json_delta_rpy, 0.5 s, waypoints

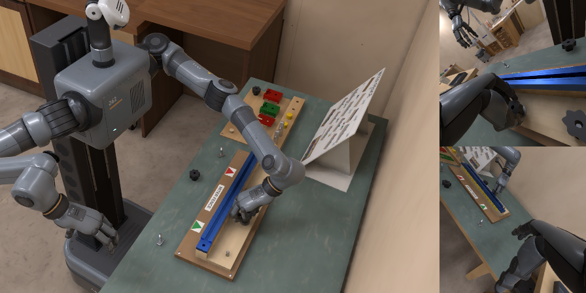R 338 -421 182, 0 0 -100, 91 42 0, 96, tips 17 -13 122, 29 106 123, 6 107 125, -18 107 121. L 604 -48 50, -2 0 -100, 67 74 -1, 28, tips 17 -22 124, 25 -67 125, 6 -67 125, -14 -42 56. Camera 907 -858 1179, -32 64 -70, 86 50 6

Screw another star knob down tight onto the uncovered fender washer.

{"right": {"position": {"x": 0.4, "y": 0.4, "z": 0.1}, "rotation": {"roll": 0.0, "pitch": 0.0, "yaw": 0.1}, "thumb": {"thumb_x": -0.1, "thumb_y": 0.1, "thumb_z": 0.0}, "index": {"index_x": 0.0, "index_y": -0.1, "index_z": 0.0}, "middle": {"middle_x": 0.0, "middle_y": -0.1, "middle_z": 0.0}, "ring": {"ring_x": 0.0, "ring_y": -0.1, "ring_z": 0.0}}, "left": {"position": {"x": 1.6, "y": 0.8, "z": -1.4}, "rotation": {"roll": 0.0, "pitch": -1.2, "yaw": 31.2}, "grip": 0.45, "thumb": {"thumb_x": 0.5, "thumb_y": 7.5, "thumb_z": 0.1}, "index": {"index_x": 1.2, "index_y": -10.9, "index_z": -0.3}, "middle": {"middle_x": 0.0, "middle_y": -8.7, "middle_z": 0.1}, "ring": {"ring_x": 0.0, "ring_y": 1.0, "ring_z": 3.5}}}
